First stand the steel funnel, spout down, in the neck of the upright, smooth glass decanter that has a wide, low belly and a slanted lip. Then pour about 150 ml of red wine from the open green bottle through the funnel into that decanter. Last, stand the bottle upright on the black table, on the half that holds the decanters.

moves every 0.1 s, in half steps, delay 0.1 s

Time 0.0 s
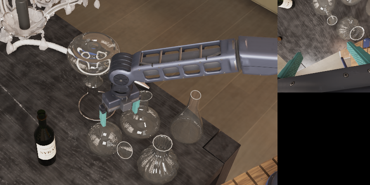C549 R503804489500600500586500551110e623711475

hold
R502502506
R507504514
R514508535498496501500
R525514559498494501500
R534520586498492501500
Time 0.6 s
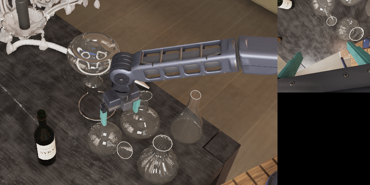C549 R504805491500600500586500551110e624711476

R541528604496490501500
R546532619496488501500
R549536627497488503500
R550538631497486503500
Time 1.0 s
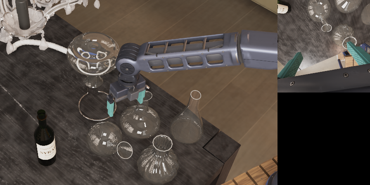C549 R510809506499600498583502555110e626710480

R548542631497486503500
R546544632496486501500
R544546633496484501500
R544548631494484502500
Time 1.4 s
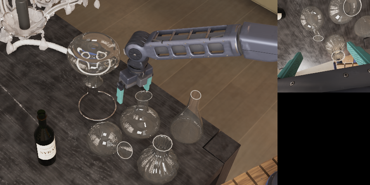C549 R517815528498600496578504562110e626711488

R542550632495484504500
R539552630495484504500
R537554631497482503500
R535556630495482504500
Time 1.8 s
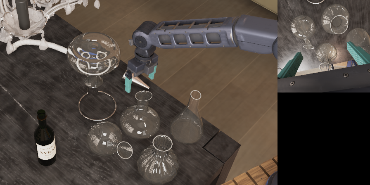C549 R523822546497600493573507567110e625713495

R534558628495480504500
R530562629495480504500
R528564628495480504500
R522566628495480504500
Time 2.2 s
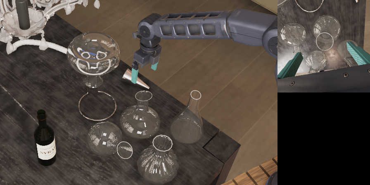C549 R528831566496599490566510574110e621717506

R517570628495482504500
R510574626494482502500
R505578623494482502500
R495580620495482504500
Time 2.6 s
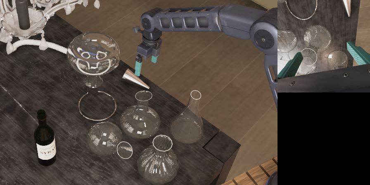C549 R531843588496599486557514581110e615728524

R489584618495482504500e457584596
R479586615497484503500
R473590611497484503500
R465592606497486503500
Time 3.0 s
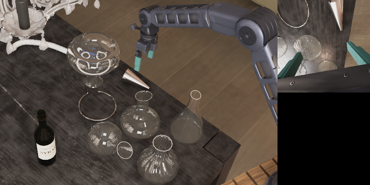C549 R529854604496598483549517585110e609738535

R457594602497486503500
R451592591497488503500
R452584580499490503500
R458568561499492503500
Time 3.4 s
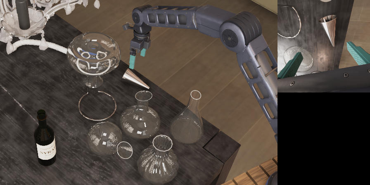C549 R523868620496598481543519588110e602755550

R468550543
R480530526
hold
hold
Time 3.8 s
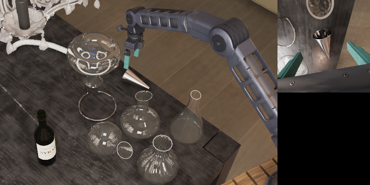C549 R517878628496598480539520590110e597768557

hold
hold
R496510499500500500475
R490522497
R481548494
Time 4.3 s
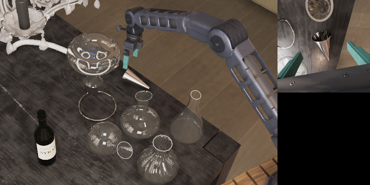C549 R517878629496598480539520590110e597769557

R474566492
R473574490
R480572490
R486560490
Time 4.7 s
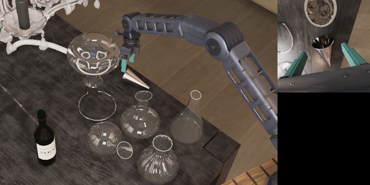C549 R513887628496598480539520590085e594774559

R490554491
R493546492
R495538493
R499526496
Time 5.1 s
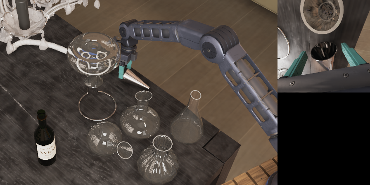C549 R511897626496598480539520590085e591780560

hold
hold
R500500500500500500460
R500500500500500500460
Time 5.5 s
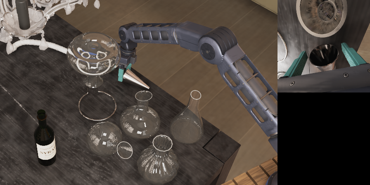C549 R511899626496598480539520590085e591781560

R500500500500500500460
hold
R500500500500500500460
R500500500500500500490
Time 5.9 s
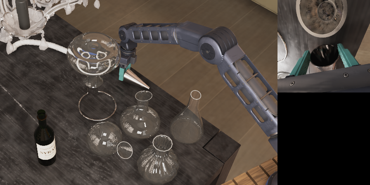C549 R511899626496598480539520590067e591781560

R500500500500500500490
R500500500500500500490
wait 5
R500488500
R501472502
R501442504
R503416508
R503390508501500502500
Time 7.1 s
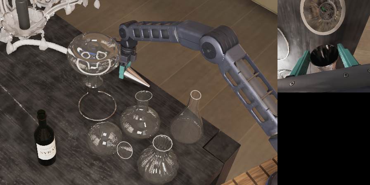C549 R511894626495598480539520590067e591779560

R503374503504502505500
R504366492511506513500
R505370477520510521500
R506376464526512527500
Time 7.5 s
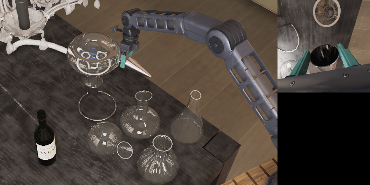C549 R512874626490598484540519590067e598764554

R506382456530514532500
R507388449532516536500
R510390444534516537500
R510390439534516537500
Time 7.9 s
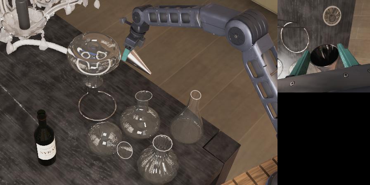C549 R512858620474597500544512589067e606747544

R513390434534516537500
R514392431533516535500
R518394426532518536500
R518398419532516537500
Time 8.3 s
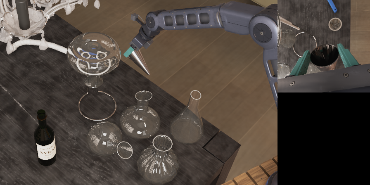C549 R514842610456588519550506587067e619728529

R523402414532518537500
R525410413534516537500
R524418411534516537500
R525428413534516537500
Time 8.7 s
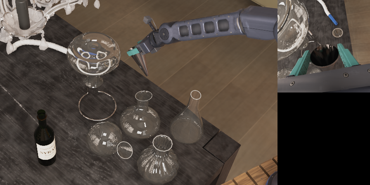C549 R518827597443573538557502582067e632715513

R525436413534518537500
R525444413534518537500
R523452414534516537500
R525460413533516535500
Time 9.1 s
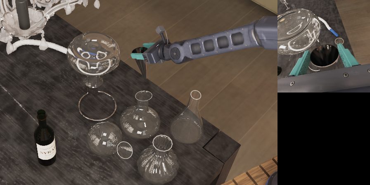C549 R521817584434552555564500577067e641709499

R526470410531516534500
R526486406526512527500
R525502409520510521500
R520512423511506513500
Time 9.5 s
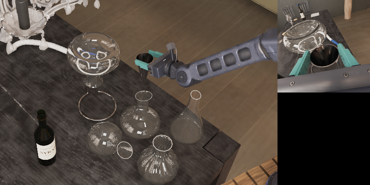C549 R525813570432531567570499572067e644706491

R514512444507504508500
R508508468
R505504483
hold
